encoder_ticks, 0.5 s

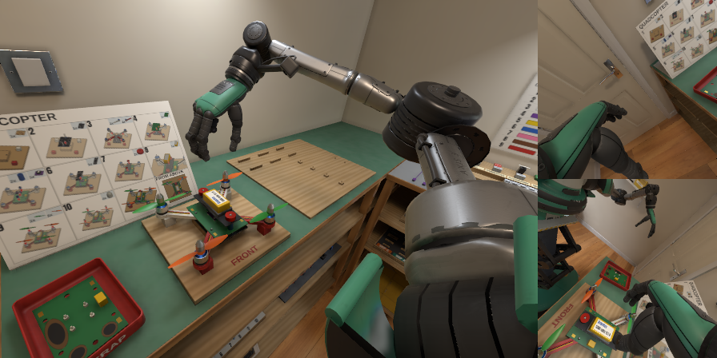R joints 133 64 -112 81 140 -90 -71, 484 -309 1103, 0 2 -100, 1 100 2, 56, tips 15 11 124, 23 82 125, 7 83 125, -10 41 66, -22 39 59. L joints 52 75 -14 130 74 -94 42, 432 286 1085, 1 0 -100, -100 1 -1, 96, tips 15 12 123, 21 -106 124, 4 -106 125, -13 -107 122, -28 -104 102. Torso joints 230. Base. Head -46 26. Camera 127 -66 1303, 56 -64 -52, -71 -70 10
3558,2779,771,2967,3636,1027,1242,56,15,11,124,23,82,125,7,83,125,-10,41,66,-22,39,59,2640,2901,1892,3532,2891,976,2526,96,15,12,123,21,-106,124,4,-106,125,-13,-107,122,-28,-104,102,230,0,0,2048,1528,2345

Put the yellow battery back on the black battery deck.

3560,2779,774,2965,3636,1022,1245,56,15,11,124,23,83,125,7,83,125,-10,41,66,-21,39,59,2641,2901,1892,3532,2891,976,2526,96,15,12,123,21,-106,124,4,-106,125,-13,-107,122,-28,-104,102,230,0,0,2048,1529,2344
